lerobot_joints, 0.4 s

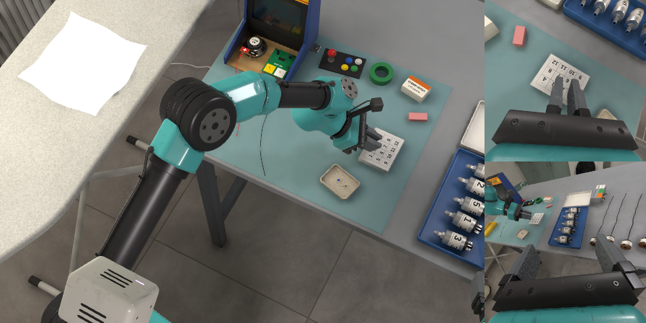R joints 31 16 114 88 44 48, 546 -392 1034, 81 47 -35, 46 -88 -11, 94. L joints -10 56 78 47 27 85, 756 4 874, 37 -66 -65, -88 -48 0, 12. Camera -38 -287 2350, 35 31 -89, 59 -80 -5
{"right_j1.pos": 30.6, "right_j2.pos": 16.2, "right_j3.pos": 113.7, "right_j4.pos": 87.7, "right_j5.pos": 43.8, "right_j6.pos": 47.9, "right_grip.pos": 100, "left_j1.pos": -10.2, "left_j2.pos": 56.1, "left_j3.pos": 78.0, "left_j4.pos": 47.5, "left_j5.pos": 26.6, "left_j6.pos": 85.2, "left_grip.pos": 13}

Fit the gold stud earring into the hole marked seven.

{"right_j1.pos": 30.6, "right_j2.pos": 16.2, "right_j3.pos": 113.7, "right_j4.pos": 87.7, "right_j5.pos": 43.8, "right_j6.pos": 48.0, "right_grip.pos": 100, "left_j1.pos": -9.8, "left_j2.pos": 56.6, "left_j3.pos": 77.0, "left_j4.pos": 48.9, "left_j5.pos": 27.3, "left_j6.pos": 83.7, "left_grip.pos": 13}
